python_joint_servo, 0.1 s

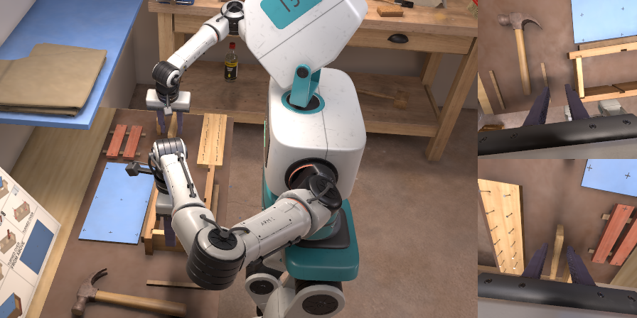R joints 106 54 -115 111 -94 88 -34, 425 -324 913, -1 -26 -97, 100 -1 0, 44. L joints 115 50 -105 125 106 -85 71, 358 188 1000, 0 0 -100, -2 -100 0, 36. Torso joints 369. Base. Camera 235 1003 1974, -2 -75 -66, -100 -3 6
right.servo_j([1.846, 0.943, -2.014, 1.939, -1.643, 1.532, -0.588])
right.gripper.move(0.044)
left.servo_j([2.009, 0.875, -1.833, 2.177, 1.842, -1.481, 1.235])
left.gripper.move(0.036)
torso.move(0.369)
base.move(0.000, 0.000, 0.000)

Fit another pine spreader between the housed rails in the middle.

right.servo_j([1.830, 0.944, -2.020, 1.938, -1.659, 1.516, -0.583])
